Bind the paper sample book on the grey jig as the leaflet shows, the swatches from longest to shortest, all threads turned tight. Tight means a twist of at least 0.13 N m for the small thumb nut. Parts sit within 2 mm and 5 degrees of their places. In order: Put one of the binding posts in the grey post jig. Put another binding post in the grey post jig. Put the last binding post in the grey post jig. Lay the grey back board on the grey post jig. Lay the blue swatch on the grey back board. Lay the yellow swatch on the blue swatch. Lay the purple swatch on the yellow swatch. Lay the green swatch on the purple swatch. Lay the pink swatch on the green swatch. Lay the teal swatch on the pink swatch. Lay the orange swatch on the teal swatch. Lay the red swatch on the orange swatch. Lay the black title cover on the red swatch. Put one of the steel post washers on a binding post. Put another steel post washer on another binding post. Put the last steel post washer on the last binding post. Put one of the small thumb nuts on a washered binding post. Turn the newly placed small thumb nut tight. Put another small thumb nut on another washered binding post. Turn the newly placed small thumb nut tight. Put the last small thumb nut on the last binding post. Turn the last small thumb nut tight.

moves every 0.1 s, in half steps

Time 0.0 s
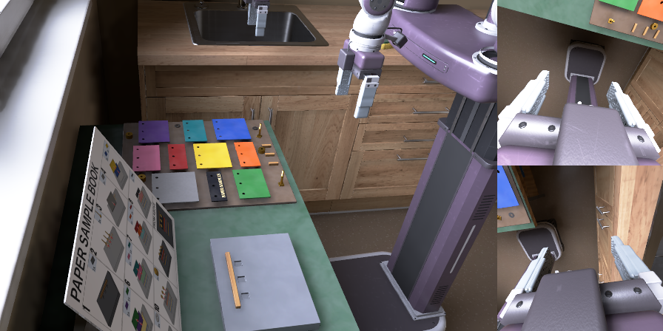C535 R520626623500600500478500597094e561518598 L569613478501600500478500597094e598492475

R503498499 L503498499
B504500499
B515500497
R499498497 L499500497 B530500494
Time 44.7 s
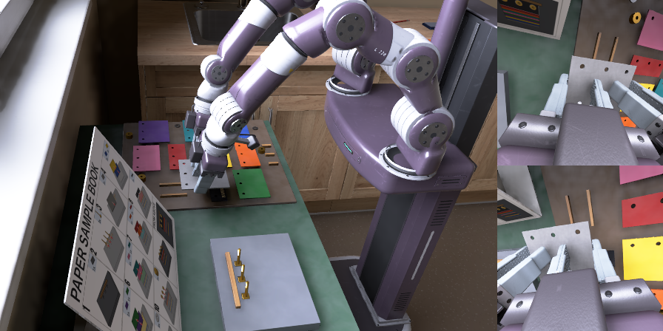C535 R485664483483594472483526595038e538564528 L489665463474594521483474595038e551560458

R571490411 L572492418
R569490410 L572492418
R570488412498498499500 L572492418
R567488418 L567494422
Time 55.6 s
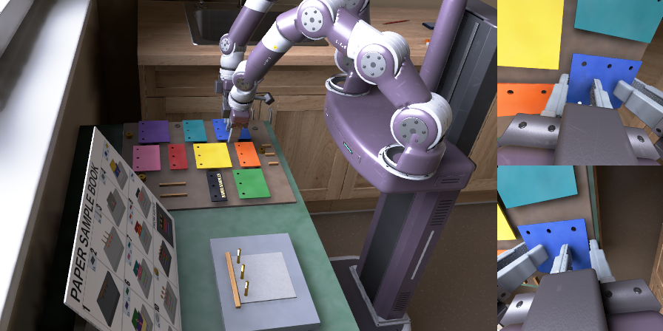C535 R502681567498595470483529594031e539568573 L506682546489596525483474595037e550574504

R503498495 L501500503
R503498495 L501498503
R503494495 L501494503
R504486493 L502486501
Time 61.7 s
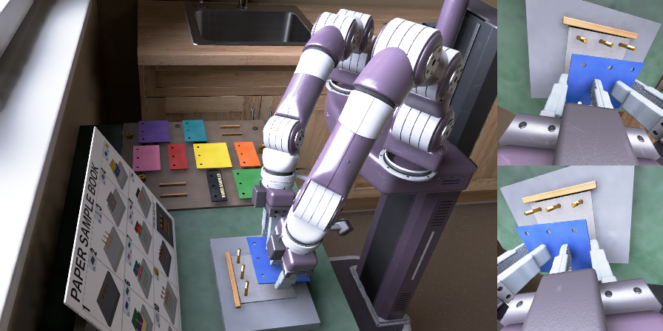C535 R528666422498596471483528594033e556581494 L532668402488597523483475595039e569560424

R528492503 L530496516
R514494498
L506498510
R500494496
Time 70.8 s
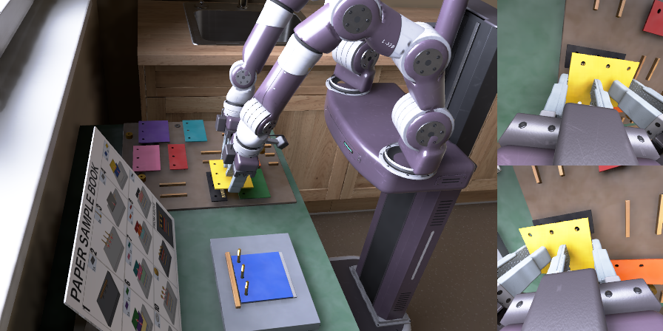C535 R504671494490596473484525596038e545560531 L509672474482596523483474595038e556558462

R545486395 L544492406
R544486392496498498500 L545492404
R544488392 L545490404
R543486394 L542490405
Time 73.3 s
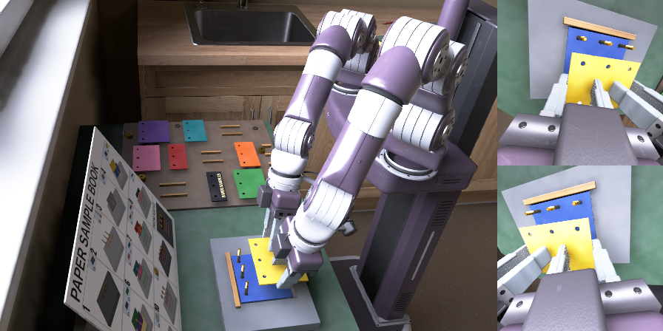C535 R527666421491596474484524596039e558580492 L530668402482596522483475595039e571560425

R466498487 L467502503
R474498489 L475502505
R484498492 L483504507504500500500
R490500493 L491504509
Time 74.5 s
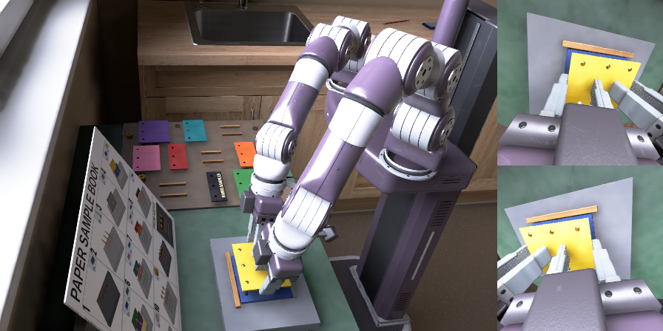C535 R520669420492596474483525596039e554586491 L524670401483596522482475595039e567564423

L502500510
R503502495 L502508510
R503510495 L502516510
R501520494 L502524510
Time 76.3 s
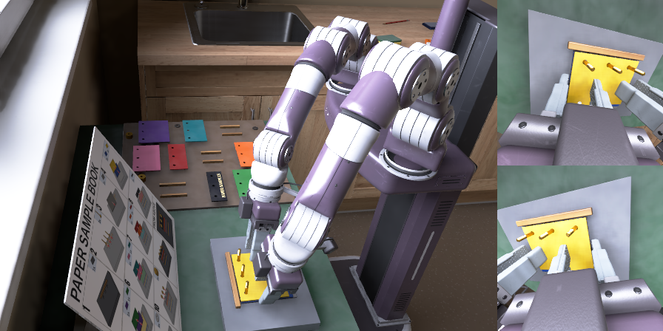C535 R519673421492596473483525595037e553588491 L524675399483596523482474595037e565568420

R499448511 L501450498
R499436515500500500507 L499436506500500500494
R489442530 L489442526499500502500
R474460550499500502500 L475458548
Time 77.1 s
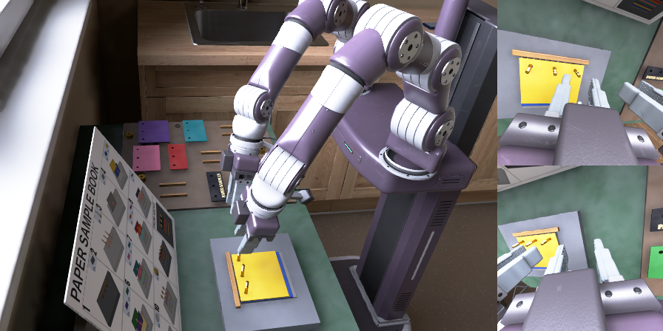C535 R506662445489595472483526595044e549570505 L512664421480595522482474595031e564558434

R447508599503500504500 L447506599501500507500
R446508600503500504500 L446508600
R447508599501502503500 L447508599502498505500
R448510597501502503500 L446506596502498505500
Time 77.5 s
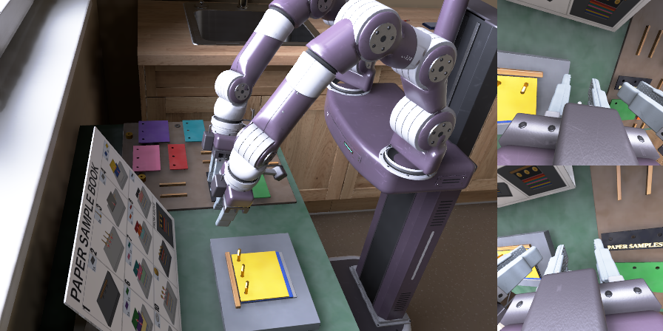C535 R495664465487595472483526595044e543566516 L500666441477595522482473595031e558559444

R448508597503500504500 L446506596501498507500
R450508598503500504500 L446506596
R446508600500502504500 L447506599502500505500
R445510602500502504500 L444506599501500507500
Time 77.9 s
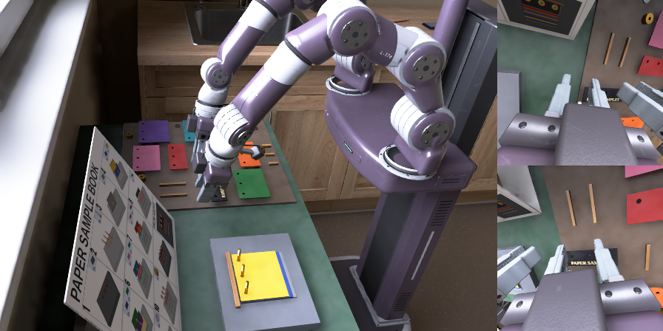C535 R483666486485595472483525595044e538565527 L488668462474594522483473595031e552562455

R447510599 L445506598501498507500
R448508597503500504500 L445506598501498507500
R447508599503502504500 L445506598
R446508600502502505500 L444506599502500505500
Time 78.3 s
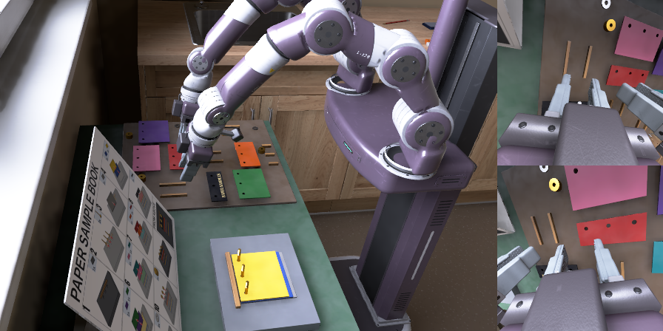C535 R472668507483595473483524596044e531567537 L477669483471593521482473595031e545566466

R446510596 L445506598501498507500
R446510596 L445506598501498507500
R445508598503502504500 L445506598501500507500
R445508598502502505500 L445508598501500507500
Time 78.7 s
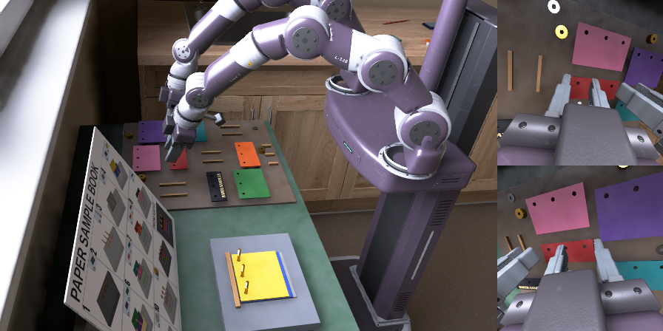C535 R460670528481594473483524596044e525571548 L465671504467592521483473595031e539574478

R448508597 L446508596503498506500
R449508595500500504500 L446506596503498506500
R449508591502502505500 L448506592501500507500
R451506585 L451506587
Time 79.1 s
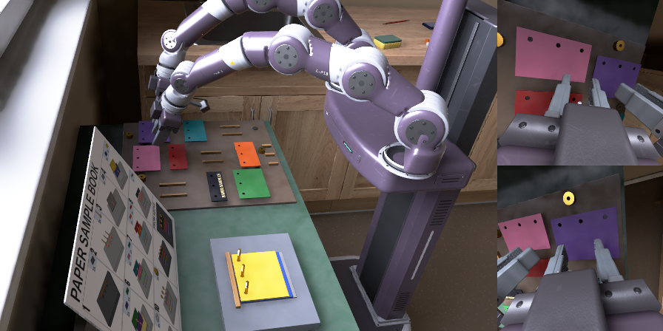C535 R448672548478594473483523596044e520578560 L453673524464591521483472594031e534588489

R464504565 L464504565502500505500
R477502540501500503500 L479504541
R491498518 L492500516
R500498504 L498498504501500503500
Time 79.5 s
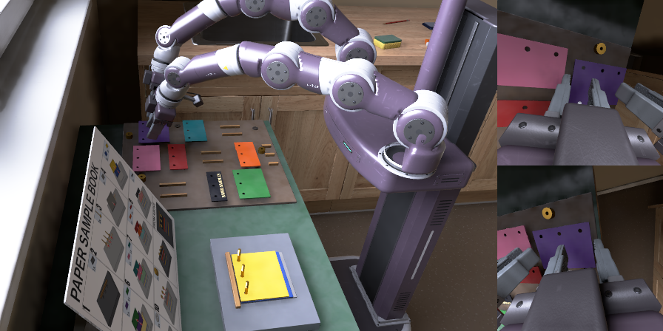C535 R444673557477594474483523596044e517584565 L449674532463590521483471594031e532600494

hold
hold
R502506496 L502506501
R501512494 L501514503
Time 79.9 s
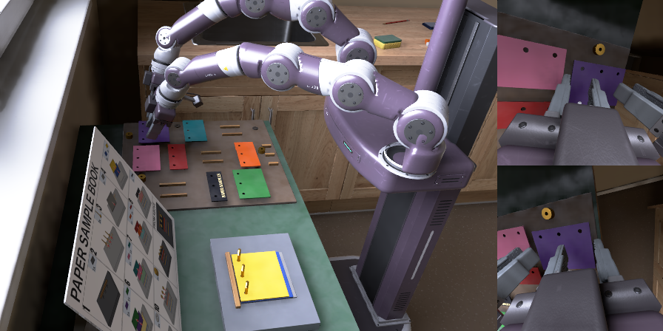C535 R444674556477594474483523596044e517584565 L449675532462590521483471594031e532601494

R502520492501502503500 L500524504
R502526492 L500528504
R504522493 L502524505
R503516495 L502516505
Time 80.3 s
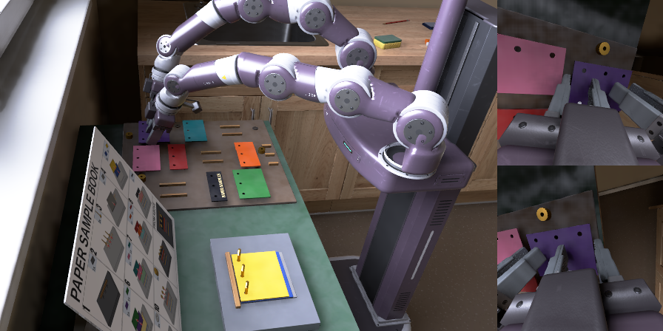C535 R444679555476594474483522596044e516587564 L448680534462590521483471594031e531607495

R503508495 L503508504
R504502493 L504504502502498501500
L503498504
R504498493
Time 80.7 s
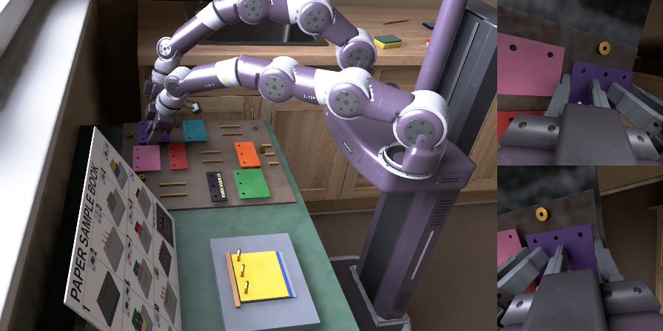C535 R444680554476594475483522596045e516587564 L448682534462590521482471594032e532609496

R503494495 L503494504
R503488495 L504486502
R505470496 L504468502
R506454492 L504452500
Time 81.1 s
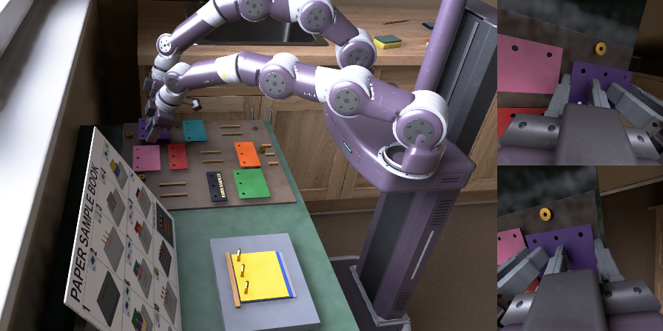C535 R444676554476594475483521596045e516586564 L448678534462590521482471594032e532607496

R513448480 L513448489
R523454465 L522452471
R539468437 L539466446
R556482414e522452457 L556480423e511442479
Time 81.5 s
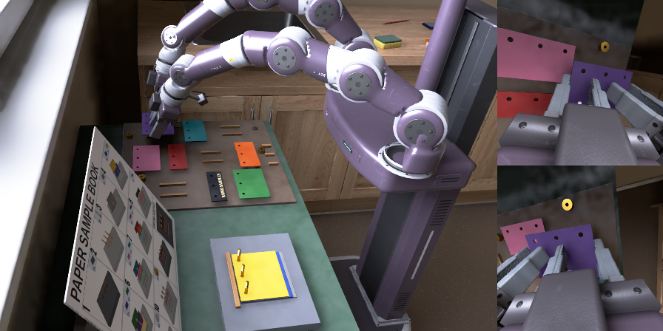C535 R450669545475594475483521596045e520577560 L454670526461590521483471594032e534590492

R565490401 L565490410
R568494398 L568492407
R567492402 L565490410
R566494403 L563494413
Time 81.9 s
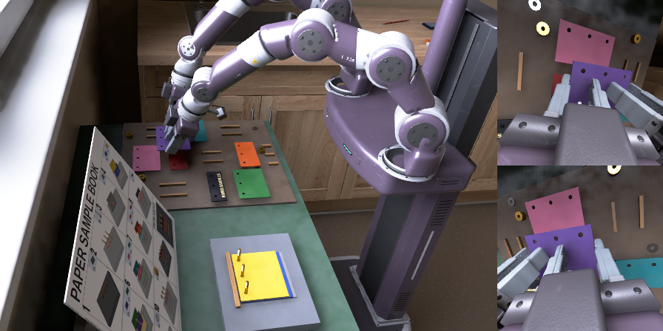C535 R463668526475594475484521596045e527568549 L467669506461590521483470594032e543577481

R565494401 L562496410
R567494400 L566496408
R567494400 L565496410
R565494401e519494472 L564496411e514452455
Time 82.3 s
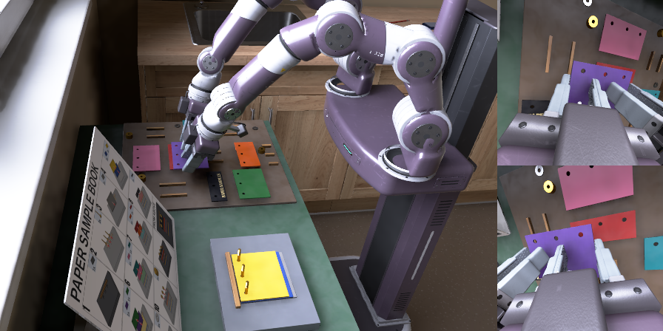C535 R476667505475594475484521596045e534563538 L480668486461590522483470594033e552569470

R565492401 L564496411498500499500
R565492401 L562496410498500499500
R567494400 L565498410
R566492399 L567496409
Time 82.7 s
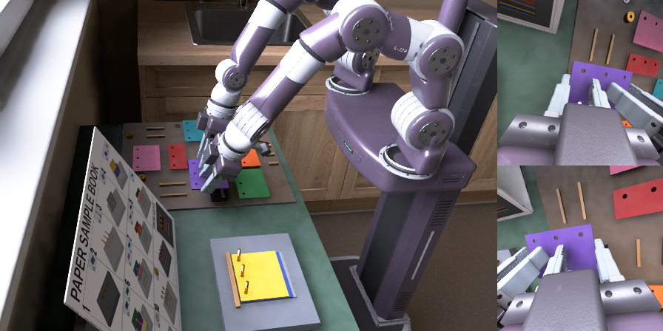C535 R489666485475594476484521596045e541561527 L493667466461590521483471594032e559562460

R566492399 L566496411
R562492402 L563496413
R565492401496498498500 L563498413
R566492399 L564498411
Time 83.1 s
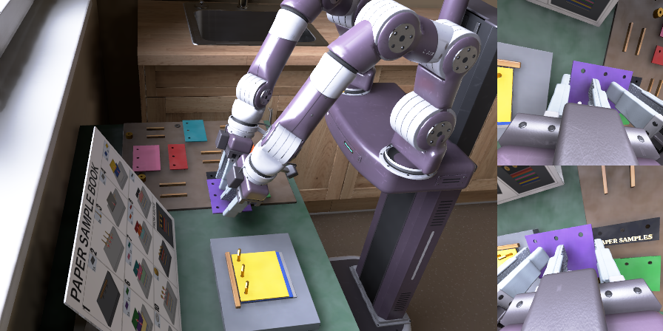C535 R502666465476594476483521596045e548561516 L506667446461590521483470594032e568561451

R567494400 L566496412
R567492400 L566496411
R565492401 L566496412
R564494402 L564498416
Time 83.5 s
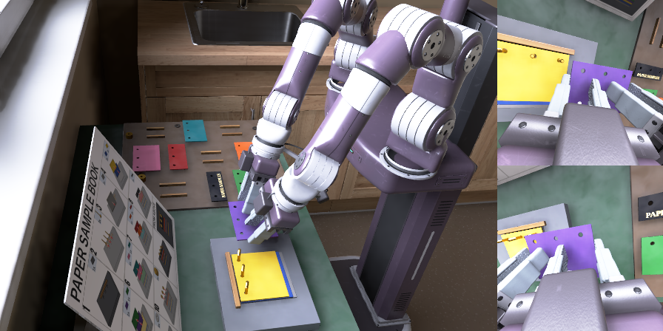C535 R516665445476594476484521596045e556565505 L520666426461589521483470594032e576560442

R564492402 L562498415
R564492402 L562498415
R558494409 L558498422
R548494419 L548500433
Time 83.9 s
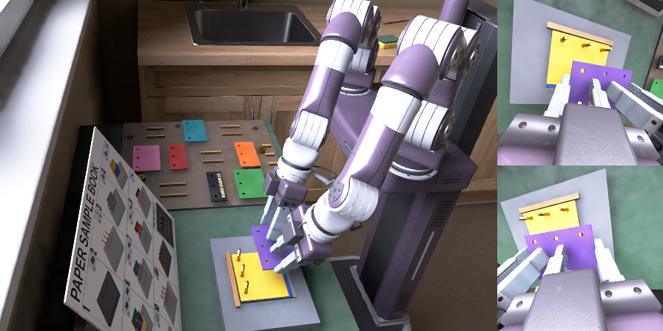C535 R528664426476594476484520597045e563572495 L532665407461590521483470594032e581561433

R527496444 L526502457
R505500469 L503504481
R494502486 L492506498
R493500492 L493504505
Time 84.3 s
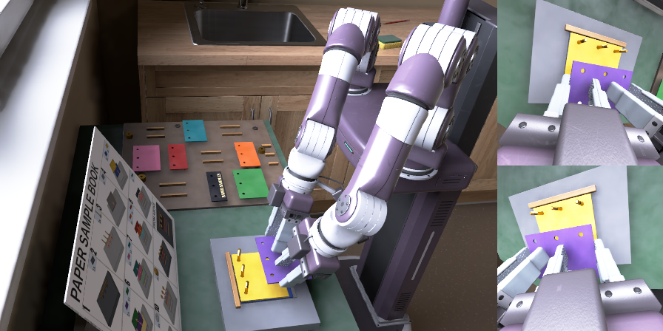C535 R529666421477594476483521596045e564577492 L532667401461590521483471594032e581563429

L496502507
hold
hold
hold
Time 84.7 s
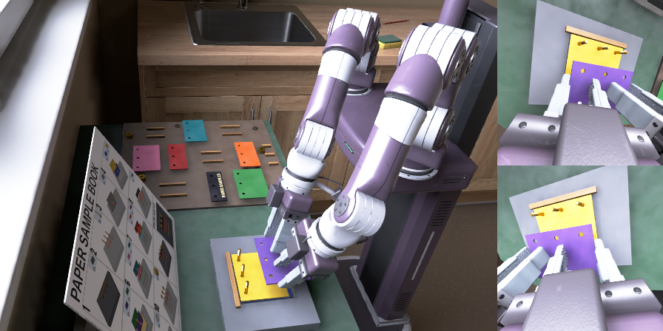C535 R528666420476594475483521596045e564578491 L532667401461590520483471594032e581563428

R492496494 L492500507
R480498492497500501500 L481500506502500501500
R469498491496500503500 L469502504501500503500
R463498490 L462502503
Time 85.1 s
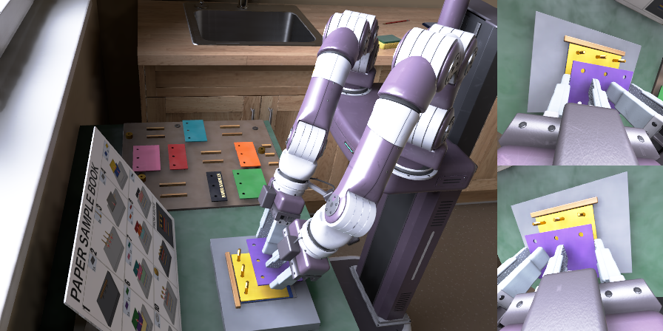C535 R523666420476594475483521596045e562580491 L527667400460590520483472594032e579564428

R465500489496500503500 L465502502
R472502490 L471504503
R481500493 L481504506
R490500493 L492504507
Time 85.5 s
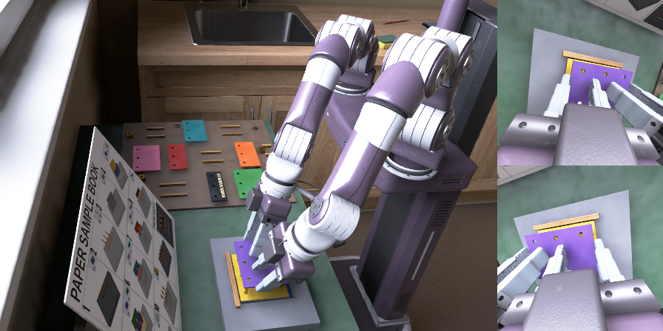C535 R518667419475594476483521596045e558584490 L521668399460590520483472594032e575567427

R498502495 L498506508
R500500496 L498506508
R500500496 L500506509
R500502496
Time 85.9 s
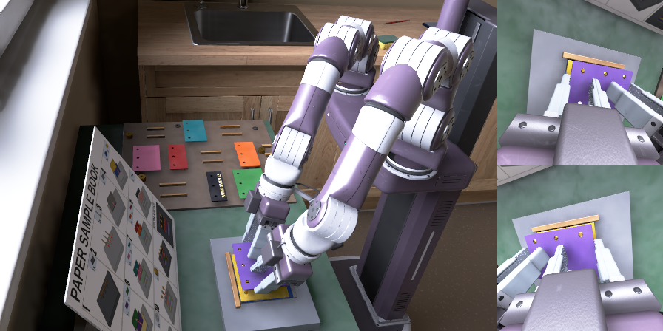C535 R517669419475594476483521596045e558585490 L521670399460590520483472594032e575568426

L502502510
hold
hold
L502500510504502502500
hold
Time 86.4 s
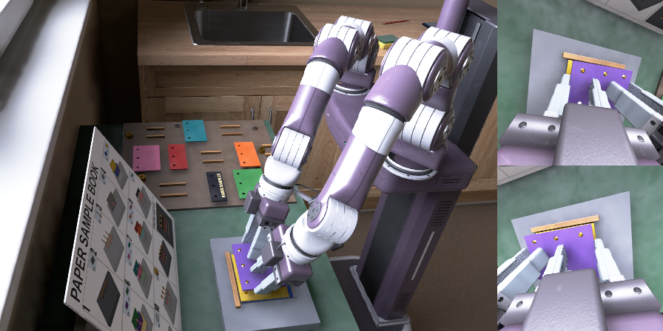C535 R517669419475594475483521596045e558585490 L521670399460589520483472594032e575568426

hold
R503502495 L502506510
R503508495 L502514510
R503516495 L502522510
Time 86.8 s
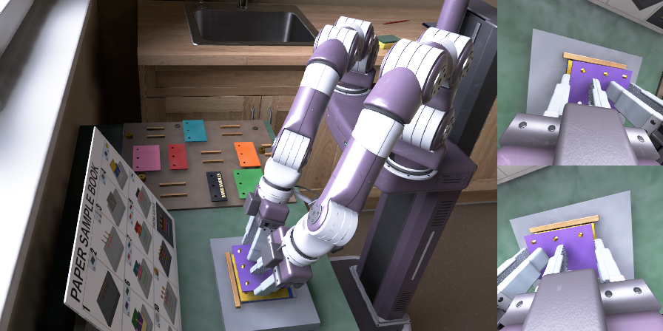C535 R517670419475594476483521596045e558586490 L521671399459589520483471594032e574569425

R502520496 L502524510
R502516496 L502520510
R503508495 L502512510
hold
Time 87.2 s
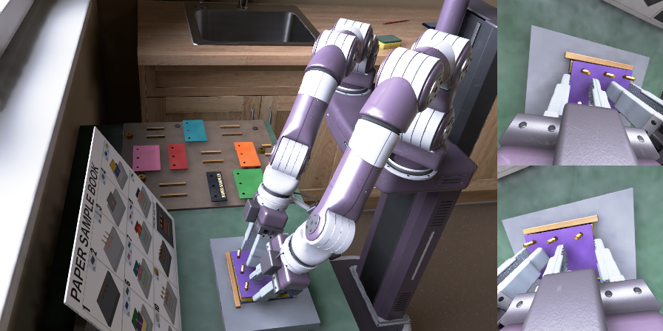C535 R517675419475594476483521596045e557589489 L521675399459589520483471594032e573572424

hold
L502500510
hold
R502496496
R503496499 L503500506
R501496503 L504500502
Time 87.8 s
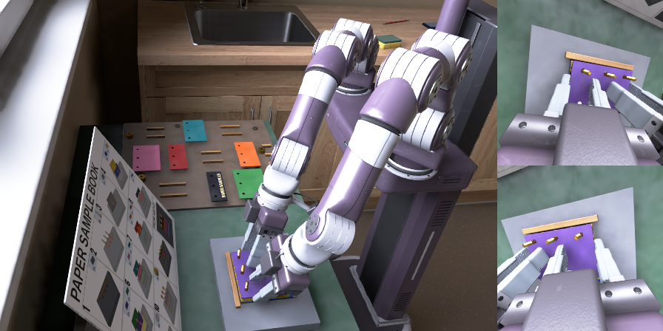C535 R517675419475594475483521596045e557589489 L521676399459589520483471594032e573572424

R501494507 L504498497
R499492511497500501500 L504494493500500500500
R499480511 L504482493
R501472516500500500493 L504470497500500500506
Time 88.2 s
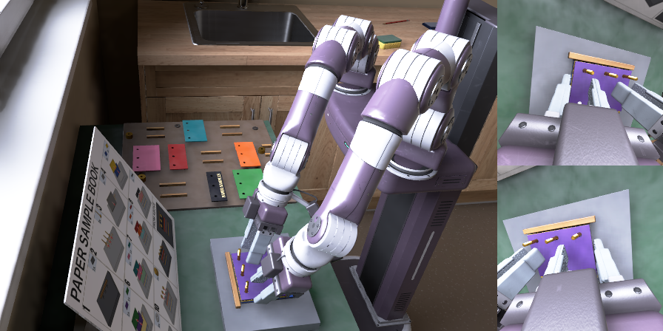C535 R517673420474593474483522596044e557586490 L521674398459589521484471594031e574571423

R501464530499500497500 L505464516501500498500
R502466548500500496500 L504466540500502496500
R503478576501498494500 L503480573499502493500
R504496601502498492500 L503496598501502489500
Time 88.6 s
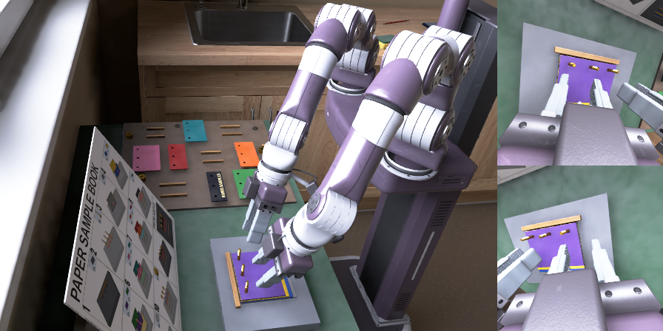C535 R517667430477594473483523596037e557575497 L522668406462590521483471594037e575565430

R505506613500498491500 L504506610502504488500
R504510615500498491500 L505508613502504488500
R506510615503498490500 L506510615501504489500
R505510617503498490500 L505510617503504490500
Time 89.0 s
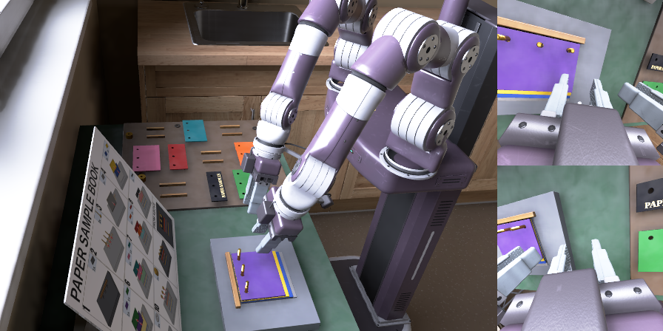C535 R518669454484595473483524595037e555564509 L523670430471593522483473595037e573561441

R505510617503498490500 L506508615504504488500
R505512617503498490500 L506508615502504488500
R505512613501498489500e485482555 L505508613501504489500e492496529
R507512614501498489500 L505508613503504490500e480496548
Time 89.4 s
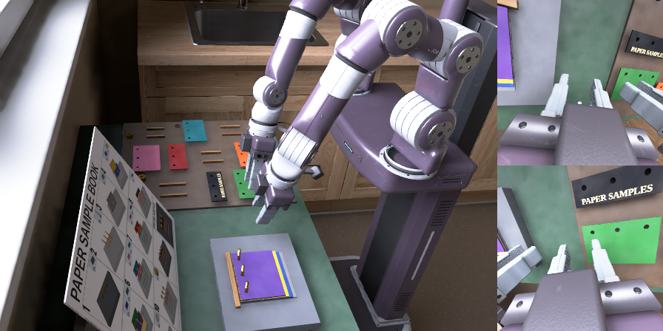C535 R519671478491596473483525595037e552559521 L524673454480595523483474595037e571559452

R506510611502498492500 L504508610503502490500e473496547
R506510607502498492500 L504508606503502490500
R505508581 L503506581504502493500
R504506554503500495500 L504502554503502495500
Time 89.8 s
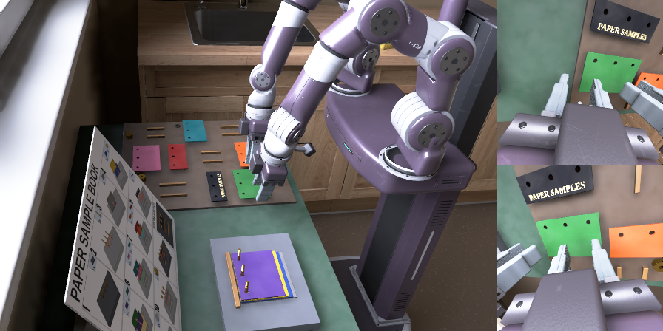C535 R519673499496596472483527595037e551558534 L525675474487596523482475595037e566558462

R503504524 L502500526
R503502508
R502500501
hold
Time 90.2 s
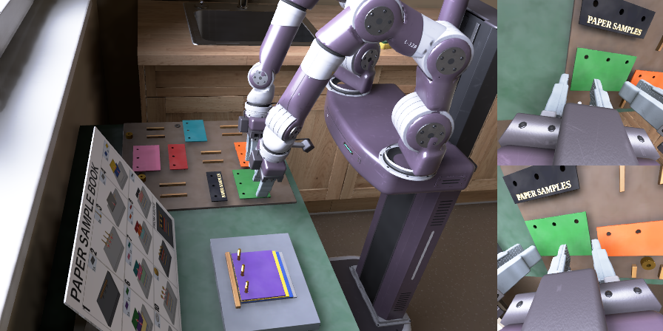C535 R520674502497596474484526595037e551558535 L525675477488596524482474595037e565558464

hold
hold
R501498503
hold
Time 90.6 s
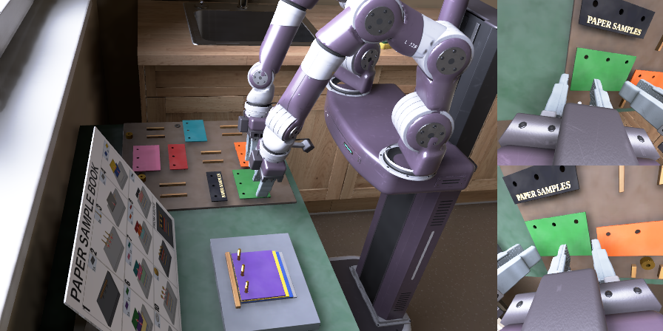C535 R519674502497596474484526595037e551558535 L525675477488596524482474595037e565558464

hold
hold
R503506499 L502506505
R504514497 L503512508500502500500
R505522496497498501500 L502520510
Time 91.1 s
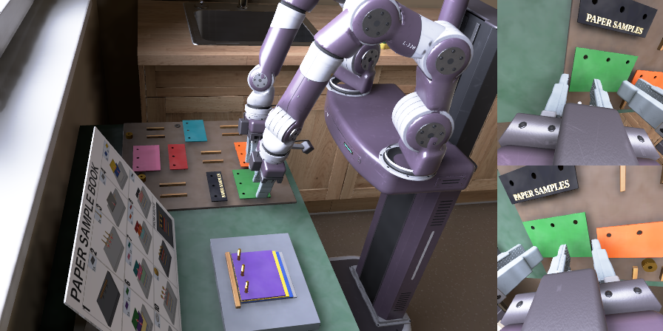C535 R520676502498596474483526595037e550560534 L525677479489596524483474595037e564559464

R505526496 L501526512
R505524496 L502524510501500498500
R503516495 L501516507
R502508496 L500506504
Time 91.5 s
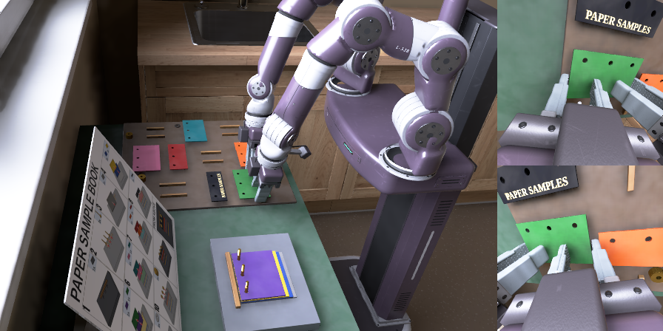C535 R520681501498596473483526595037e549564533 L525682480490596525483474595037e561563465

R502502496 L502502505
R502498496 L502500505
R502498496 L502498505
R502496496 L500494504
